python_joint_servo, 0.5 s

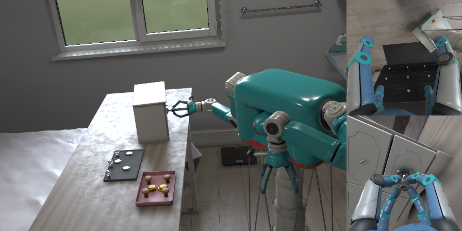R joints -22 22 89 68 113 -63 114, 54 -829 82, 84 -54 1, 23 34 -91, 21, tips 0 -17 122, 16 0 121, 0 17 122, -18 0 122. L joints 67 68 -40 126 -79 108 -17, 375 253 249, 0 2 -100, 0 -100 -2, 126, tips 0 73 123, 73 0 123, 0 -73 123, -73 0 123. Torso joints 490. Base. Camera 1284 1073 1065, -49 -77 -41, -81 58 -11
right.servo_j([-0.384, 0.381, 1.560, 1.189, 1.980, -1.100, 1.995])
right.gripper.move(0.021)
right.move_thumb(0.000, -0.017, 0.122)
right.move_index(0.016, 0.000, 0.121)
right.move_middle(0.000, 0.017, 0.122)
right.move_ring(-0.018, 0.000, 0.122)
left.servo_j([1.162, 1.179, -0.699, 2.204, -1.387, 1.876, -0.292])
left.gripper.move(0.126)
left.move_thumb(0.000, 0.073, 0.123)
left.move_index(0.073, 0.000, 0.123)
left.move_middle(0.000, -0.073, 0.123)
left.move_ring(-0.073, 0.000, 0.123)
torso.move(0.490)
base.move(0.000, 0.000, 0.000)

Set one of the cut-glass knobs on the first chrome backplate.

right.servo_j([-0.422, 0.364, 1.542, 1.199, 2.018, -1.098, 2.262])
right.gripper.move(0.006)
right.move_thumb(0.000, -0.008, 0.118)
right.move_index(0.006, -0.002, 0.117)
right.move_middle(0.000, 0.005, 0.116)
right.move_ring(-0.006, -0.002, 0.116)
left.servo_j([1.163, 1.178, -0.700, 2.205, -1.387, 1.877, -0.290])
